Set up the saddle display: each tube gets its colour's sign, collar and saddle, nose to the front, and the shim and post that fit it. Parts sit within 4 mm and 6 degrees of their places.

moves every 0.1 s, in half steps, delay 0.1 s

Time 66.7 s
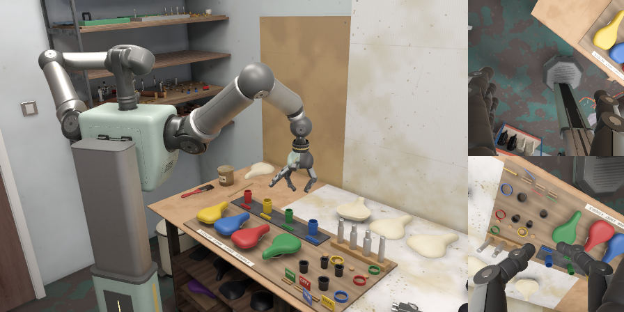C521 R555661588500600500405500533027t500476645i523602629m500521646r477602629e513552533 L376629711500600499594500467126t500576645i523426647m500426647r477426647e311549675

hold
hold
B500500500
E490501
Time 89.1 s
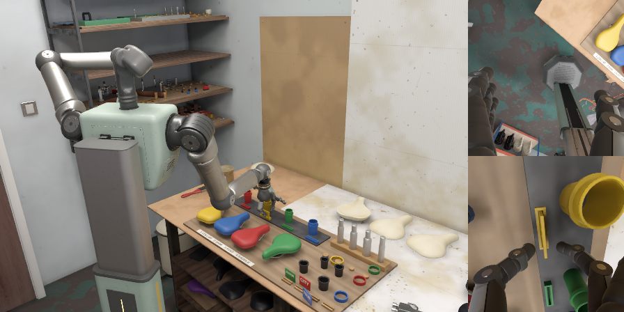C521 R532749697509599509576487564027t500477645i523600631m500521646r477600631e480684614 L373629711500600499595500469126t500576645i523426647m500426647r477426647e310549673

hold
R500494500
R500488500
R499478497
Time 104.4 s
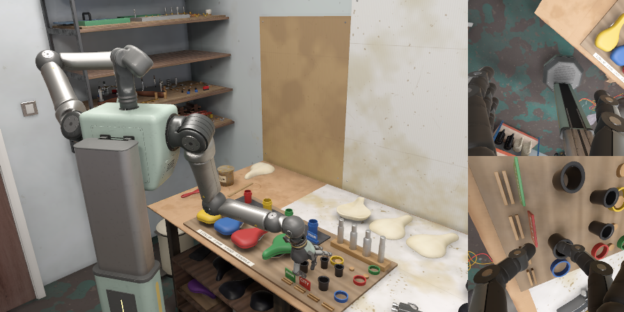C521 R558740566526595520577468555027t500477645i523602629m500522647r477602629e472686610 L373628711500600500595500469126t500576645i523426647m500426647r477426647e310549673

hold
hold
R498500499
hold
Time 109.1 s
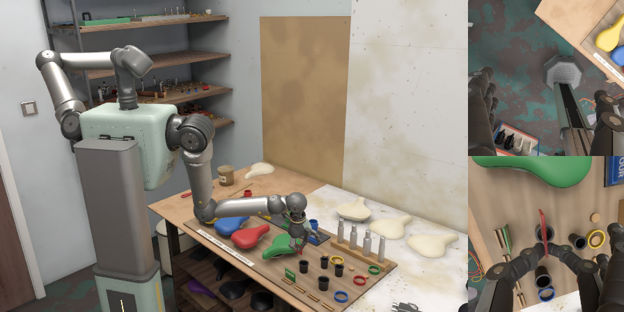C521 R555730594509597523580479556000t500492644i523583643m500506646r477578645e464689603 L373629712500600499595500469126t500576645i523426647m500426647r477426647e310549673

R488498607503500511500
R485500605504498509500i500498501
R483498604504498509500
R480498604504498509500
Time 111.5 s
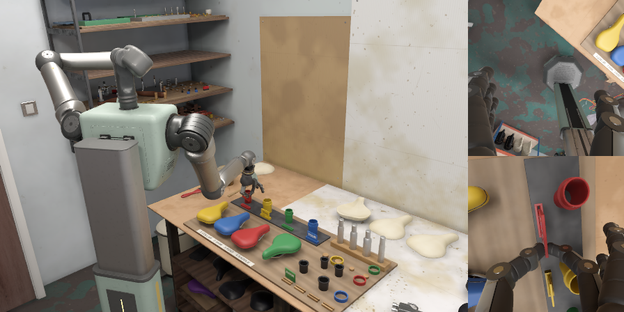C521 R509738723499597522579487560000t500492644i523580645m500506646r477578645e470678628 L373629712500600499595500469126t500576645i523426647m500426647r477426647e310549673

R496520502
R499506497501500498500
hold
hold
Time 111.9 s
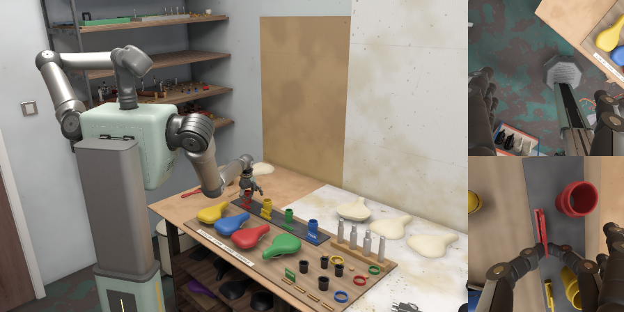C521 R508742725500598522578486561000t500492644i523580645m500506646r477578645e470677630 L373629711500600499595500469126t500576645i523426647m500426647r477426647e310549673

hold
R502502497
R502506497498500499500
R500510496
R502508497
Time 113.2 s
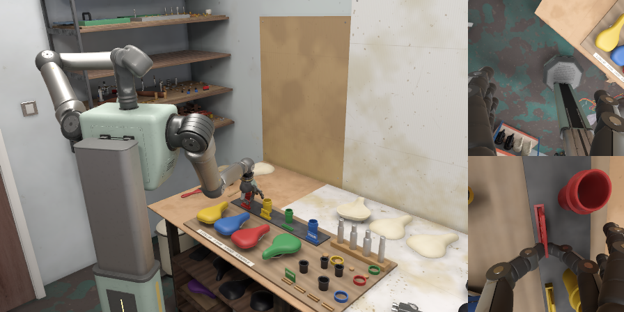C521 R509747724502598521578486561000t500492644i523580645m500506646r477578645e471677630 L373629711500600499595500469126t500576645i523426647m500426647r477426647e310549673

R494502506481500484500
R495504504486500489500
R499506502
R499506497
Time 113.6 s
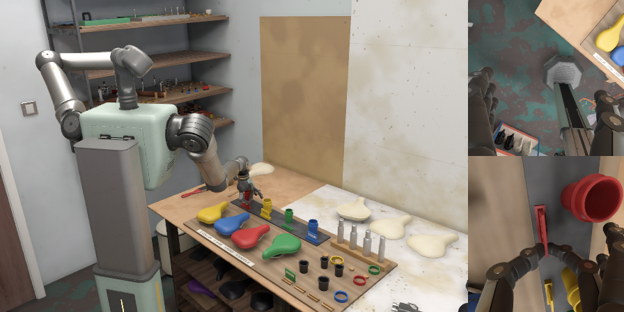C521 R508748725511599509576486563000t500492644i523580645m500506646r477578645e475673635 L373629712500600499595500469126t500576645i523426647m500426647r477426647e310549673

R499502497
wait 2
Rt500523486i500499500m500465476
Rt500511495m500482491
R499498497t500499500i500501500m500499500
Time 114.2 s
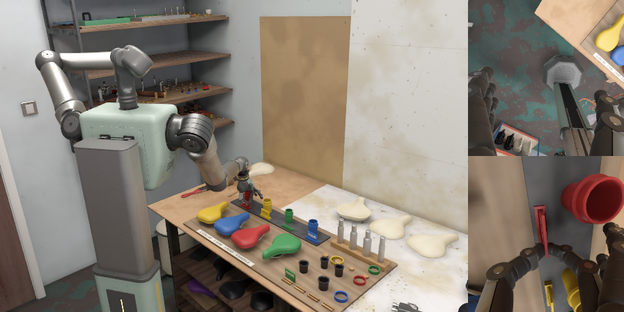C521 R508749725511599510576486563000t500492644i523579645m500506646r477578645e475673635 L373629712500600499595500469126t500576645i523426647m500426647r477426647e310549673

Ri500501500m500501500
hold
Rt500500499m500500499
Rt500499500m500500499
Rt500494500i500503498m500505499r500503499
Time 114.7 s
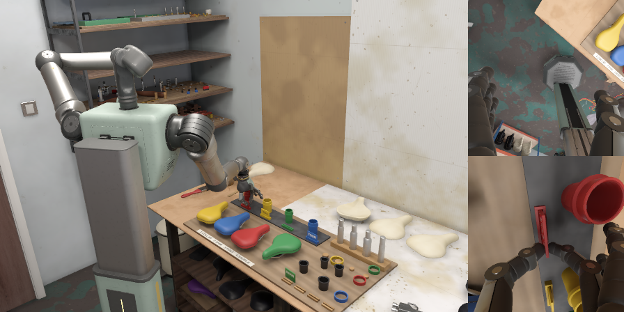C521 R508749725511599510576486563002t500490644i523580645m500509646r477578645e475673635 L373629712500600499595500469126t500576645i523426647m500426647r477426647e310549673

Rt500488501i500512493m500511500r500513493
R500492496t500486501i500517489m500513501r500514492
R500484496t500491501i500516489m500509501r500514492
R501472498i500511491r500512492
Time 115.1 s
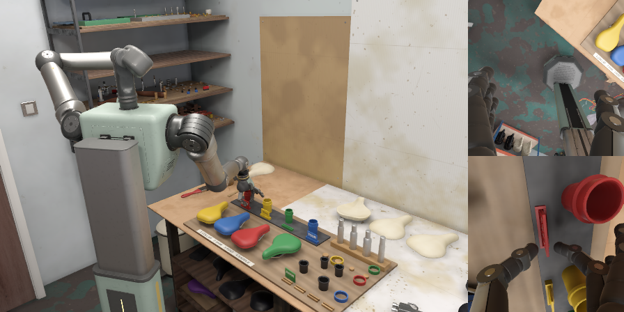C521 R508748725510599510576486563023t500479645i523592637m500520646r477589639e475673635 L373629712500600499595500469126t500576645i523426647m500426647r477426647e310549673

R503460495t500499500i500507494m500501500r500510492
R517452471502502504500
R534452443504502509500i500503498
R547466421505502512500
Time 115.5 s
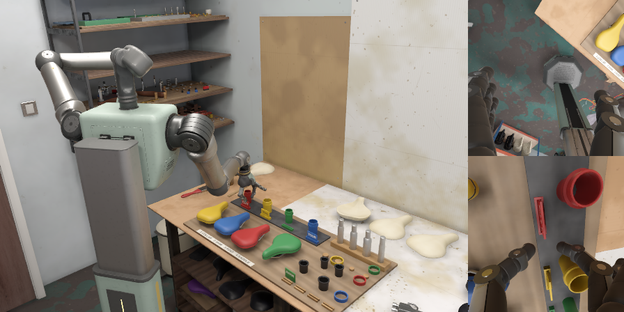C521 R509741722510599510577486563027t500477645i523601630m500522646r477598633e476676631 L373629712500600499595500469126t500576645i523426647m500426647r477426647e310549673

R554482409505502512500
R553494406505502512500
R553498410506500510500
R554500409504500509500
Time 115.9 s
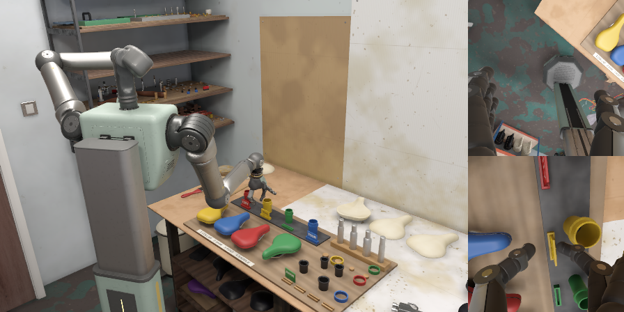C521 R522736702500599515579491561027t500477645i523603629m500522646r477598633e475683618 L373628711500600499595500469126t500576645i523426647m500426647r477426647e310549673

R552500408502502508500
R554498409502502508500
R555498407503502506500
R552500408503502506500
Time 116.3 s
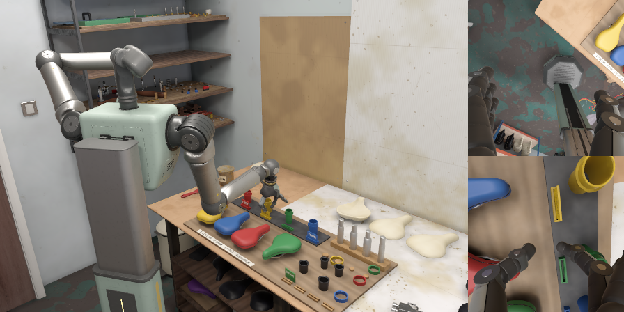C521 R533736682493598518580494560027t500477645i523603629m500522646r477598633e471686611 L373629712500600499595500469126t500576645i523426647m500426647r477426647e310549673

R550500407503502506500
R548498407502502504500
R542498404503502502500
R536500400502502501500
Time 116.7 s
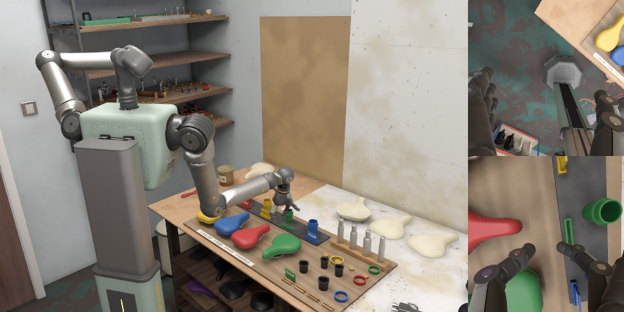C521 R544736662490597521581496559027t500477645i523603629m500522646r477598633e470687608 L373629711500600499595500469126t500576645i523426647m500426647r477426647e310549673

R529500399502502501500
R524498396
R517498396501502498500
R510500397
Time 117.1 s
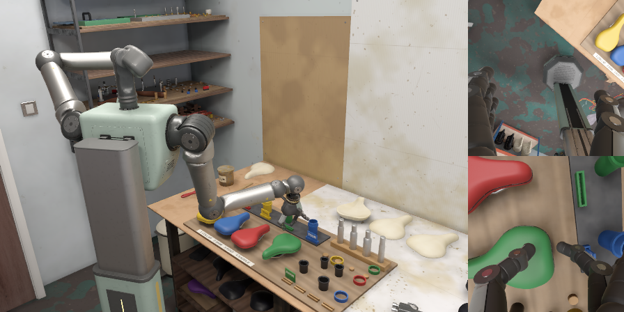C521 R550736639490597524582495558027t500477645i523603629m500522646r477598633e469688606 L373628711500600499595500469126t500576645i523426647m500426647r477426647e310549673

R502500394500502496500
R496498396501502494500
R492498395501502494500
R488500398499502495500
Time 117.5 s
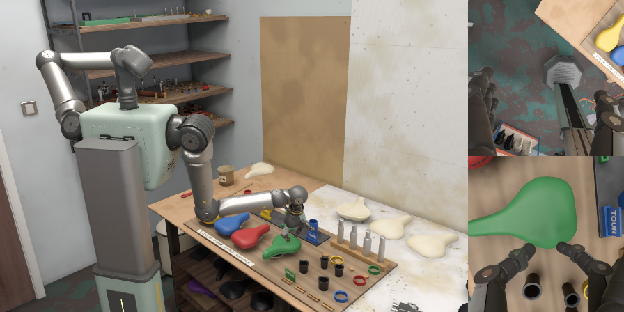C521 R550736616494596526582491556027t500477645i523603629m500522646r477598633e465689603 L373628711500600499595500469126t500576645i523426647m500426647r477426647e310549673

R488500395500502493500
R488500395500502493500
R486502399501502491500
R488506407501502491500
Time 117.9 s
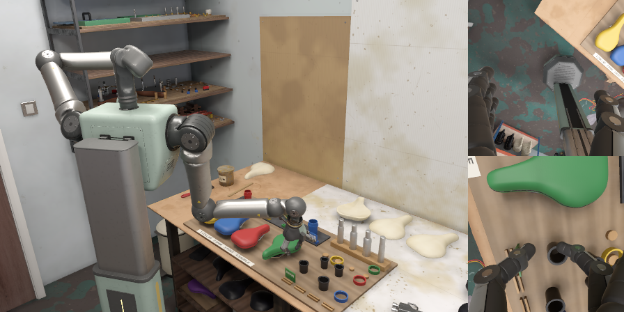C521 R548736594499597526583486555027t500477645i523603629m500522646r477598633e462689604 L373629711500600499595500469126t500576645i523426647m500426647r477426647e310549673

R489510419499502490500
R493514440499500490500
R495516458499500490500
R498510480
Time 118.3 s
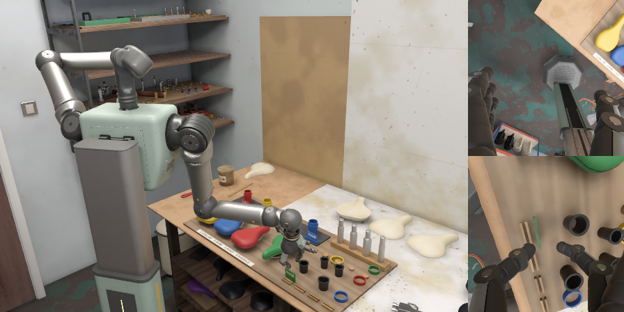C521 R546738579506596527582479554027t500477645i523603629m500522646r477598633e464688607 L373628711500600500595500469126t500576645i523426647m500426647r477426647e310549673

hold
hold
hold
R501514498502498501500t500502500m500499500r500505496
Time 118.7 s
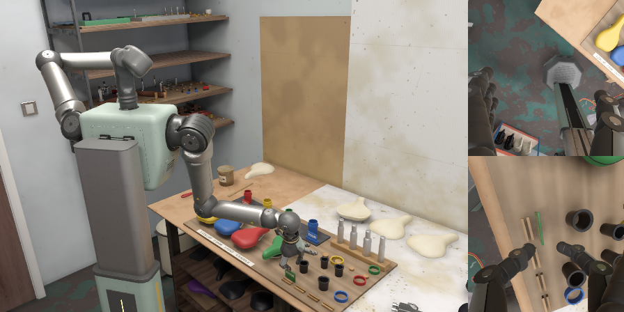C521 R546739577509596527581478554027t500477645i523603629m500522646r477598633e464688608 L373629711500600499595500469126t500576645i523426647m500426647r477426647e310549673

R503530499501498503500m500497499
R503538499501498503500t500507498i500498502m500489497r500502498
R498538499t500501500i500499500m500500501r500503497
R498530499t500505499i500499501m500494499r500501499
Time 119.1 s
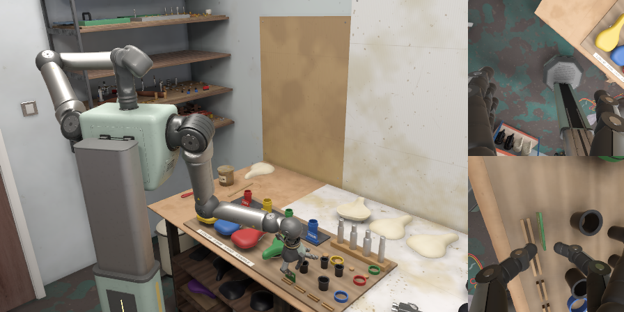C521 R546746577507596527581479555018t500480644i523602630m500516645r477599632e465688608 L373629711500600499595500469126t500576645i523426647m500426647r477426647e310549673

R498520499t500498501i500502498m500504502r500504496
R499510497
hold
Rr500502498
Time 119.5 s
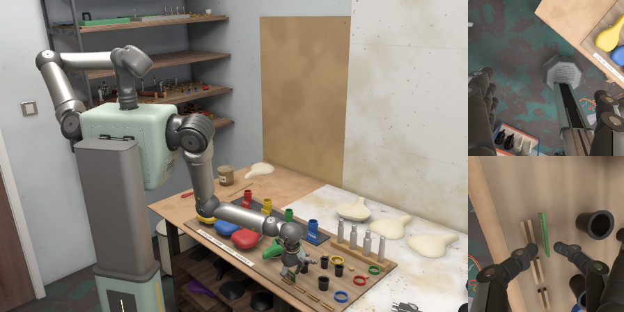C521 R546750577507596528581479555022t500480645i523601631m500519647r477599632e466688608 L373629711500600499595500469126t500576645i523426647m500426647r477426647e310549673

hold
Rt500502500i500502498m500497500r500504496
Rt500505500m500494500
hold
Rt500505500m500494499
Rt500505500m500494499
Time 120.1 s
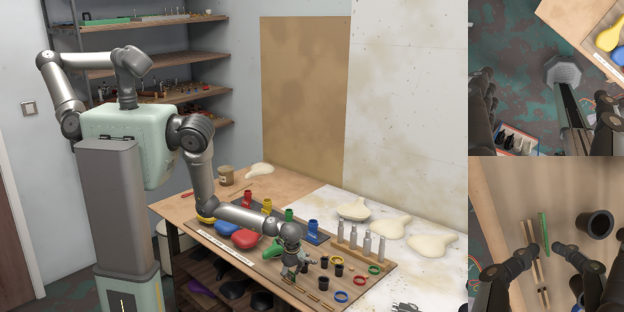C521 R546750577507596527581479555014t500483645i523600631m500514647r477598633e466688608 L373629711500600499595500469126t500576645i523426647m500426647r477426647e310549673

Rt500505500m500494500
Rt500505500m500495500
Rt500505500m500495500
Rt500505500m500495500
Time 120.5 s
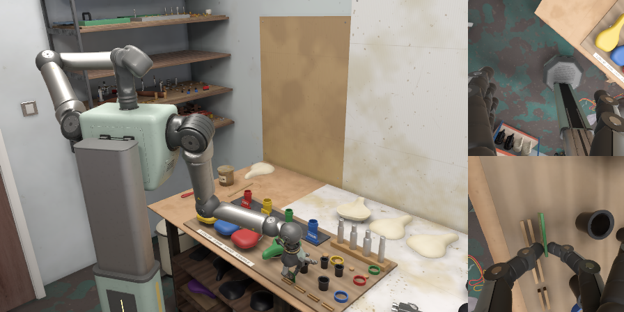C521 R546750577507596527581479555002t500488645i523600631m500508647r477598633e466688608 L373629711500600499595500469126t500576645i523426647m500426647r477426647e310549673

Rt500505498i500502498m500492496r500504496
Rt500514493i500499501m500477487r500502498
Rt500523486i500496503m500465475r500499501
Rt500525484i500494505m500463472r500496503
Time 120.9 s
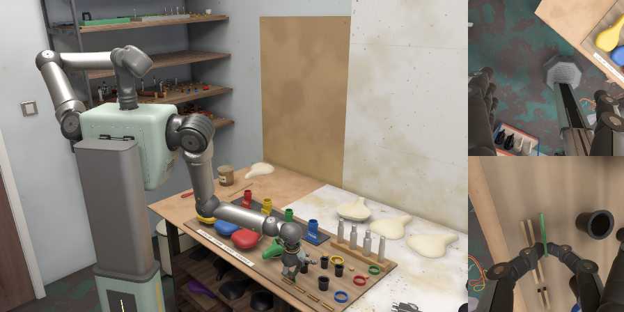C521 R546750577507596527581479555000t500491645i523599632m500506646r477597634e466688608 L373629711500600499595500469126t500576645i523426647m500426647r477426647e310549673

Rt500525485i500493505m500462473r500495504
Ri500494505r500495504
Ri500494504r500495503
Ri500494504r500497502
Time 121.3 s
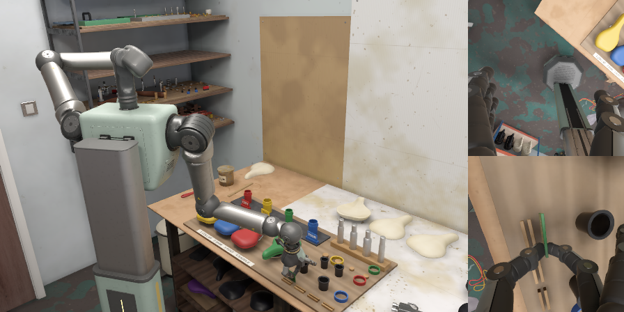C521 R546750577507596527581479555000t500492644i523592638m500506646r477592638e466688608 L373629711500600499595500469126t500576645i523426647m500426647r477426647e310549673

R501494498r500497502
R500476500i500496502r500496503
R501452503
R506432517502498501500i500497501r500499500
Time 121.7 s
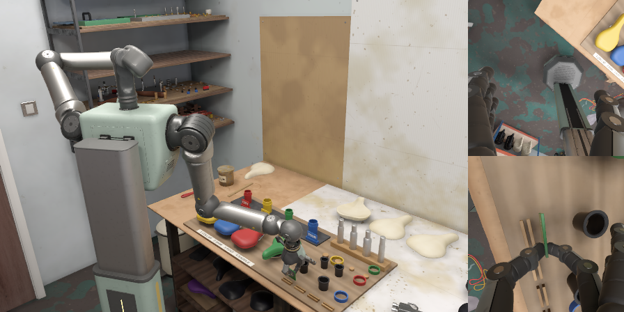C521 R546747577507596527581479555000t500492644i523586642m500506646r477587641e465688608 L373629711500600499595500469126t500576645i523426647m500426647r477426647e310549673

R513422538502498504500i500496502m500462472r500502499
R520436561502498504500i500495502
R527456581504498505500
R531476593i500496502
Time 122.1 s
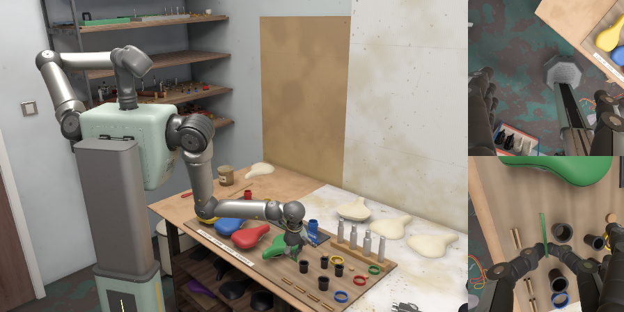C521 R549732588504596528580480556000t500492644i523581644m500506646r477586642e465688606 L373628711500600500595500469126t500576645i523426647m500426647r477426647e310549673

R534490596503498502500
R532496600505498503500
R527498600504498505500
R518498599
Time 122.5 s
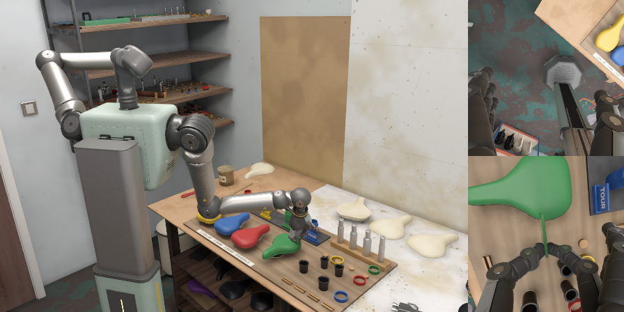C521 R556730610501595530580481556000t500492644i523578645m500506646r477587641e468688607 L373629712500600499595500469126t500576645i523426647m500426647r477426647e310549673

R515498601503498502500
R509498603505498503500
R503496602505498503500
R497498600503498502500
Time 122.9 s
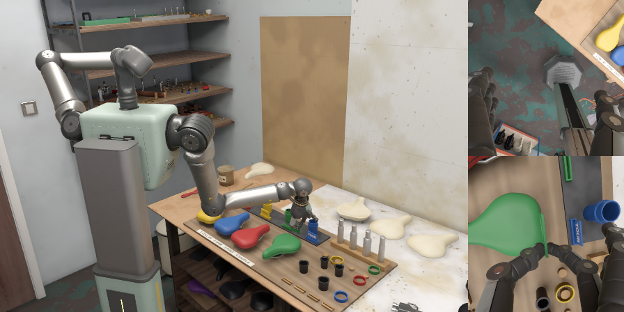C521 R559730633498595532580483558000t500492644i523578645m500506646r477587641e471687609 L373629711500600500595500469126t500576645i523426647m500426647r477426647e310549673

R492500600503498502500
R490506603503498502500
R490516596502498504500
R490532580502498504500
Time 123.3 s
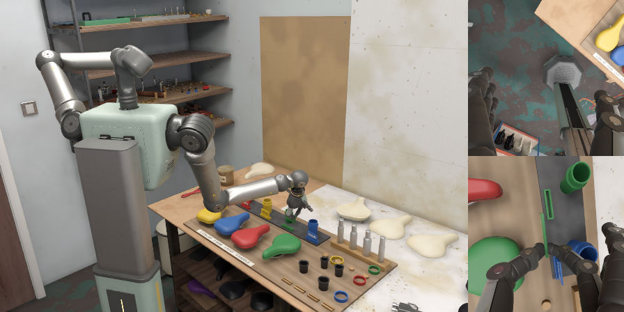C521 R558731656495594533579484559000t500492644i523578645m500506646r477587641e473685614 L373629711500600500595500469126t500576645i523426647m500426647r477426647e310549673

R492544560503498502500
R494544534505500503500
R496538514
R499522502502500501500
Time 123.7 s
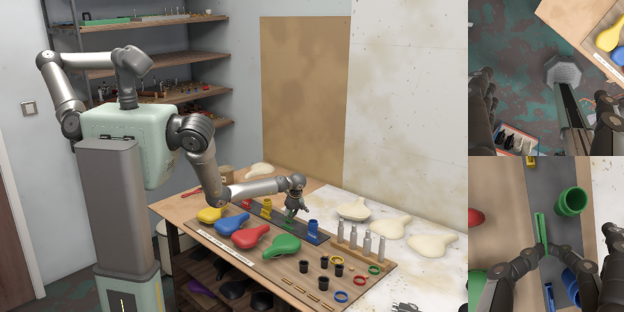C521 R556740667492593535579485559000t500492644i523578645m500506646r477587641e475683619 L373629712500600499595500469126t500576645i523426647m500426647r477426647e310549673

hold
hold
hold
R498500499
R498504499499498502500
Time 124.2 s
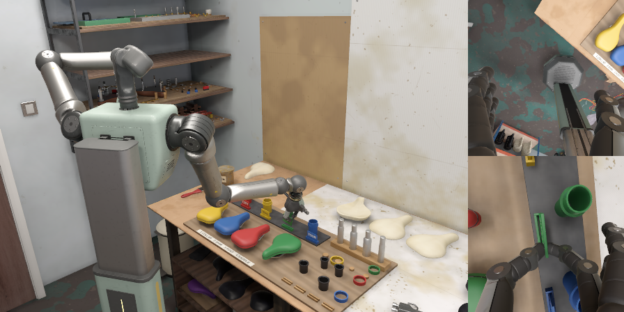C521 R556742668492593535579485559000t500492644i523578645m500506646r477587641e475682619 L373628711500600500595500469126t500576645i523426647m500426647r477426647e310549673

R498506499
R501508498501498503500
R502510497
R502510497502500501500
